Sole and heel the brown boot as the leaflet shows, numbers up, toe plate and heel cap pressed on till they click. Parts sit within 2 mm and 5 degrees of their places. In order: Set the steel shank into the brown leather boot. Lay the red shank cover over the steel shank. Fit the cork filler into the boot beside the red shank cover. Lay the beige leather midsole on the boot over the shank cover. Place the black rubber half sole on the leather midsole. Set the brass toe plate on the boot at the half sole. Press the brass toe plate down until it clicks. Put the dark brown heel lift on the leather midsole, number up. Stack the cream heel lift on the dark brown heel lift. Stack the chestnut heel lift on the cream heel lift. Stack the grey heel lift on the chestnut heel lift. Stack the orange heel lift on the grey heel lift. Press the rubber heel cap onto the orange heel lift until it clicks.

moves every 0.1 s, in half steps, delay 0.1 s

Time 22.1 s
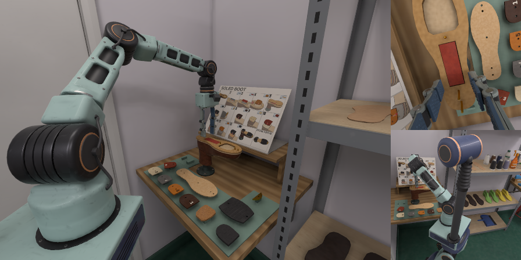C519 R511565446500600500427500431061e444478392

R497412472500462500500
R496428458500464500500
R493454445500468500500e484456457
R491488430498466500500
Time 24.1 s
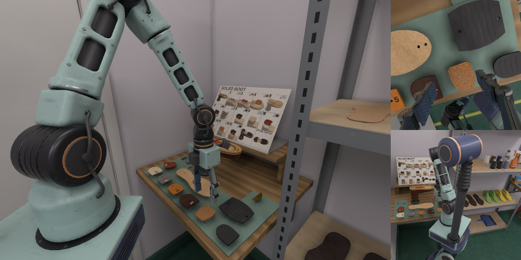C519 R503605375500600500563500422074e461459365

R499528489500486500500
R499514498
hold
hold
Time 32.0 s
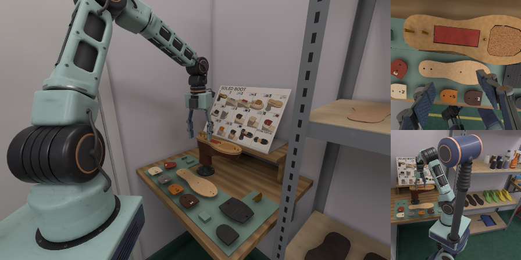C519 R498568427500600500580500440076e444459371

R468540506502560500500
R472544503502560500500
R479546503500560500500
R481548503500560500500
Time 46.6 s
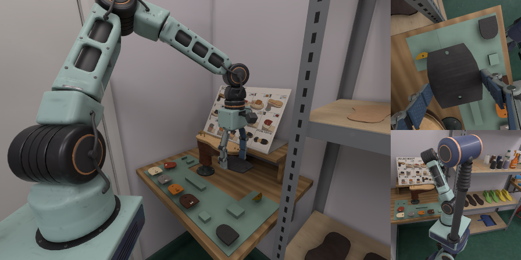C519 R529573388500600500422500438088e453463375

R498452592e488514522
R497474602502500500500e498526534
R499492605
R497504602
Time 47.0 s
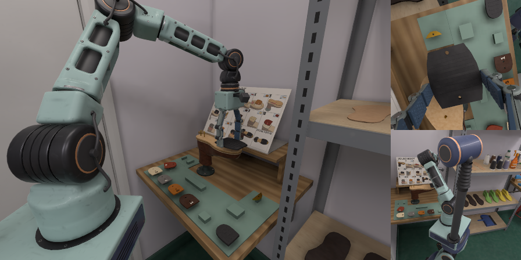C519 R528563408500600499422500438088e450465379

R498518584
R499526562
R500528535
R499524514
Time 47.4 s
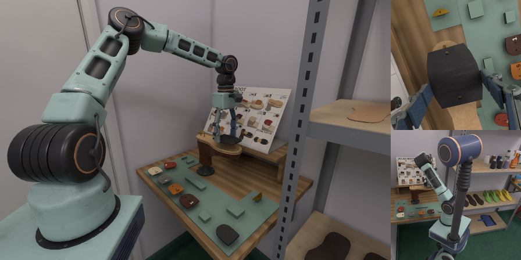C519 R528567424500600499422500438088e452473387

R499512504
hold
R500500500
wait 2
R500502498
R500506498
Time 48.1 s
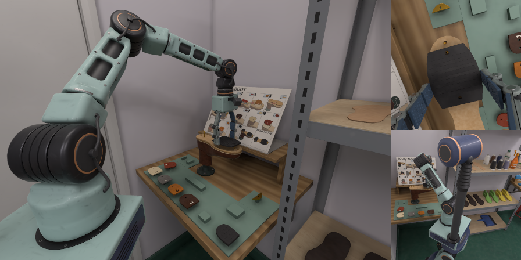C519 R527570425500600500422500438088e452475389

R500512498
R500516500
R500516500
R500514500
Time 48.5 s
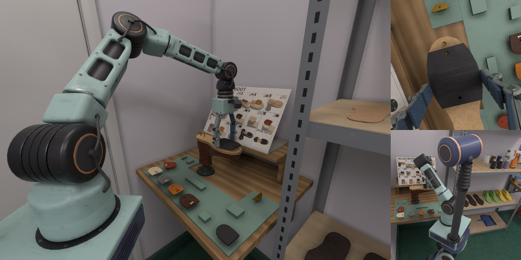C519 R527573425500600500422500438088e452476389

hold
hold
R500504500
R500498500
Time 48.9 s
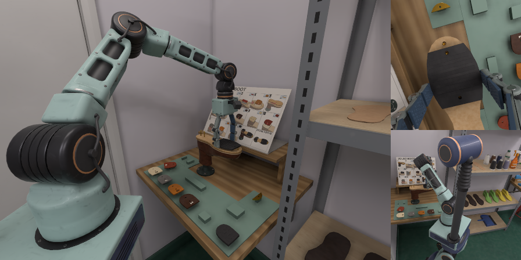C519 R527573425500600500422500438088e452475389

R501496502
hold
R501502502
R500506502
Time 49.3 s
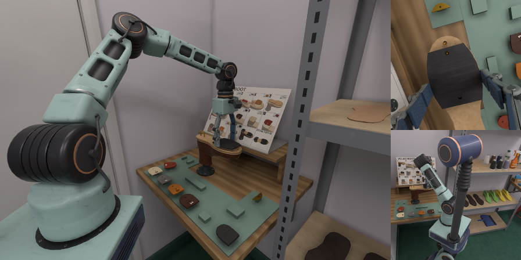C519 R528573425500600500422500438088e453476389

R500506500
R500506500
R500504500
hold
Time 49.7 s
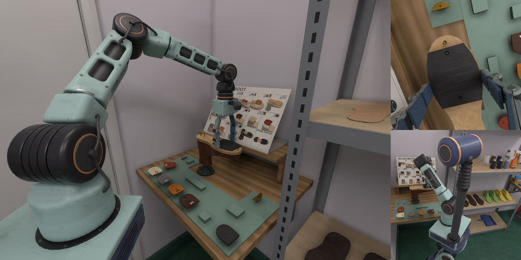C519 R528574425500600500422500438088e453476390

hold
R500500500500498500512
hold
R500500500500500500500
hold
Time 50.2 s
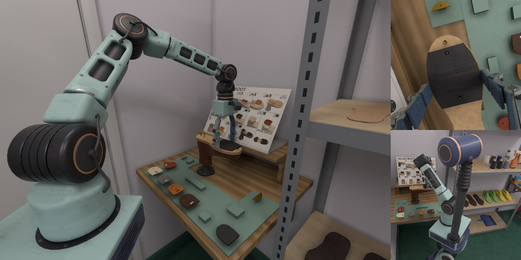C519 R528574425500600500422500437099e453476390

hold
hold
R502490499
R506478493500498500460
R518466476500482500460
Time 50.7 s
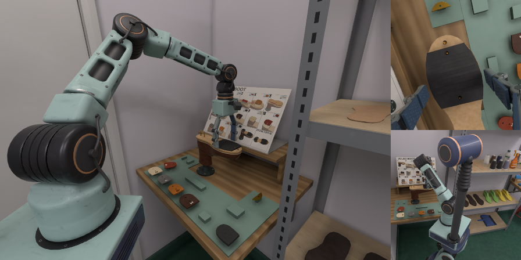C519 R528572425500600500422500437100e453475389

R533462459500464500460
R550470438500452500460e534482471
R562480425498442500461
R566496417498438501500
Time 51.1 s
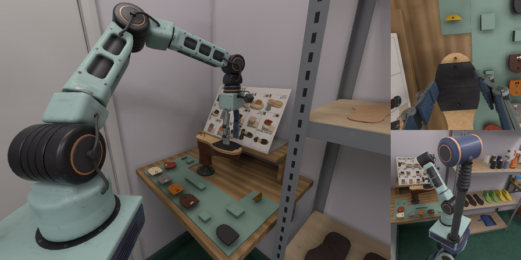C519 R536566415500600500443501418054e460471382

R565514419498438501500
R558542430498438500500
R547568442500438500500
R533588457500438500500
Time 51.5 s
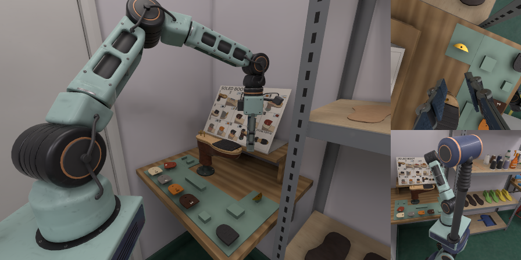C519 R550571399500600500487500401036e473472377

R525600467499436498500
R517604480499436498500
R509602488500440500500
R506594493500446500500
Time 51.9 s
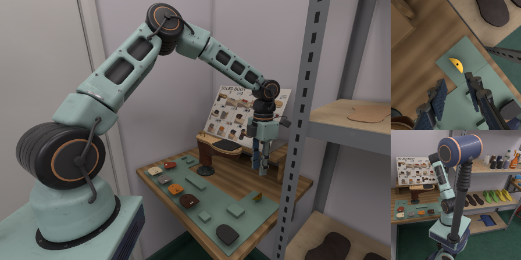C519 R555593393500600500534500406036e484479376

R503578497500454498500e529532507
R500554498500466498500
R500532500500480498500
R500514500
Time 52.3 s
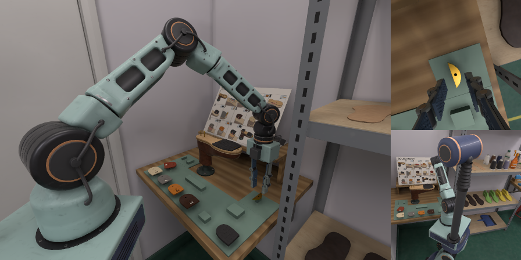C519 R555607392500600500559500420036e488483377

R498504500500498500500
R500500500
hold
hold
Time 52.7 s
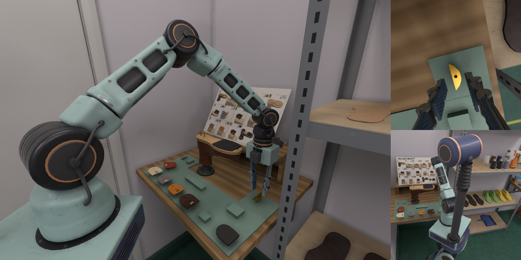C519 R556609392500600500563500422036e489484377

hold
R500510498
R502522499
R502526499
R500524498
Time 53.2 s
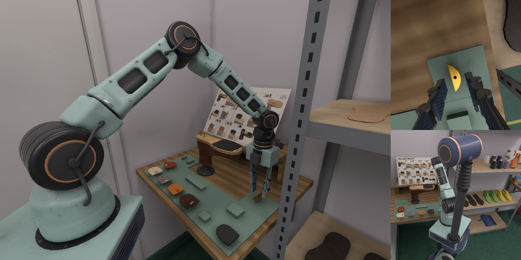C519 R556612392500600500562500422036e490486378

R500520500
R500512500
R500504500
hold
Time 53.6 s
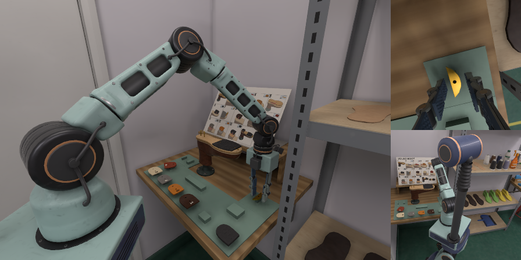C519 R556616392500600500562500422036e491488378

hold
R500500502500500500474
hold
R500500500
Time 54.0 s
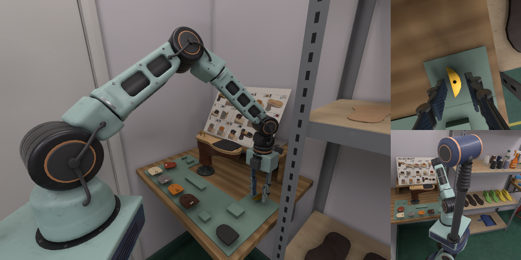C519 R556616392500600500562500422029e491488378

hold
hold
hold
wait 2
R500490500
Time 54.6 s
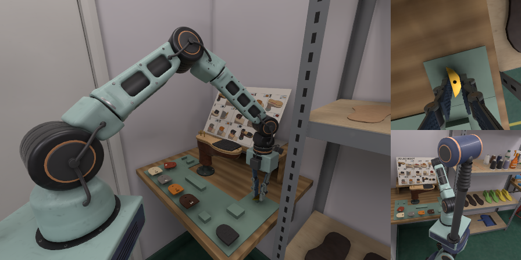C519 R556616392500600500562500422017e491488378

R500478500
R500456500
R500438502
R497418503
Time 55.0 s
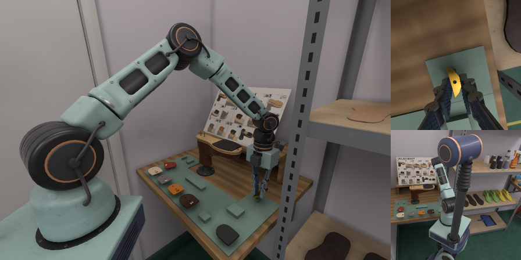C519 R556609392500600500562500422017e488483377

R495404505
R492400506
R491400512
R486402517
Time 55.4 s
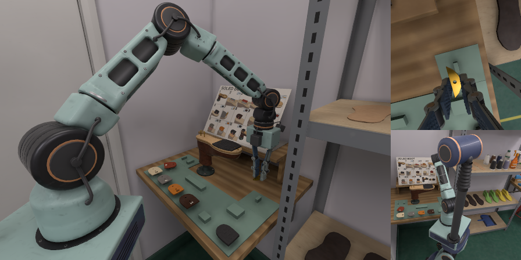C519 R554588393501600500562500422017e481473372

R480404524
R471414534
R462430544
R456454553e461486509
